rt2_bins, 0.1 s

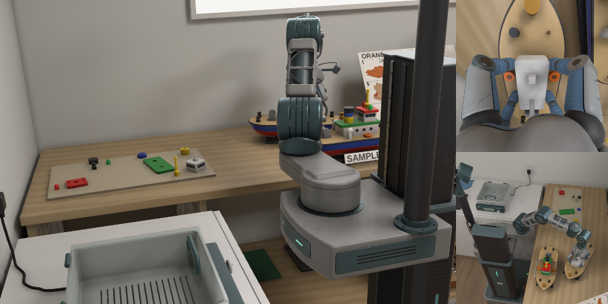R -132 -593 114, 0 0 -100, 92 39 0, 83, tips 0 -51 157, 51 0 157, 0 51 157, -51 0 157. Base. Camera 548 1013 557, -22 -92 -32, -97 25 -4

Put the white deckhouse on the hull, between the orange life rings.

0 128 128 127 128 128 128 147 128 128 128 128 128 128 128 128 128 128 128 128 128 128 128
